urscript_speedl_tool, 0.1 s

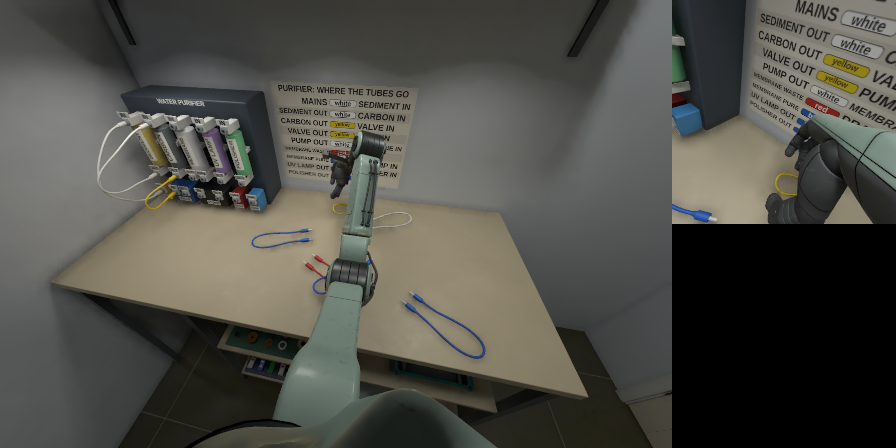R -12 473 695, -32 95 0, -3 -1 100, 42, tips 19 15 142, 20 98 143, 8 53 90, -13 48 80. Base. Head -51 43. Camera 626, 0 68 73, 100 0 0

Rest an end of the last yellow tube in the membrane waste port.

speedl(in_tool([-0.221, 0.080, 0.064, 0.03, -0.72, -0.59]), a=5)
rq_move(162)
set_thumb([0.000, 0.000, 0.000])
set_index([0.000, 0.000, 0.000])
set_middle([0.000, 0.000, 0.000])
set_ring([0.000, 0.000, 0.000])
set_base([0.000, 0.000, 0.00])
set_head([0.00, 0.00])
